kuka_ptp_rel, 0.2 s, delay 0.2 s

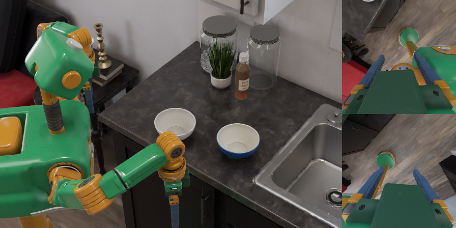R joints 151 44 -131 80 -52 104 -154, 347 -253 311, 0 0 -100, 0 -100 0, 80. L joints 24 127 42 128 -16 106 -120, 133 192 322, 0 0 -100, 4 -100 0, 80. Torso joints 892. Camera 292 -1168 1462, 5 74 -67, 99 -10 -3

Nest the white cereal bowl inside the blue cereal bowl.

R: PTP_REL {A1 0.05, A2 0.05, A3 0.00, A4 0.06, A5 0.00, A6 0.01, A7 0.02}
L: PTP_REL {A1 1.32, A2 -4.69, A3 -5.80, A4 2.24, A5 -6.75, A6 -1.33, A7 6.33}
